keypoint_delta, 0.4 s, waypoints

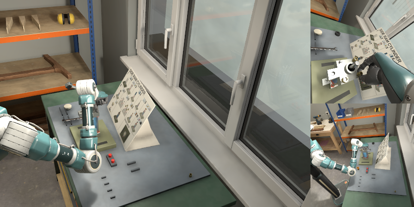R -241 915 1292, 1 100 4, 31 -5 95, 0, tips 9 39 125, 23 57 126, 7 45 70, -10 41 62, -22 41 56. Base. Camera 1920, 3 56 83, 100 -6 0

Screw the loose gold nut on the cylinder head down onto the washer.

R500501500t511511495i496490495m500500499r500500499l501500499 B500500500
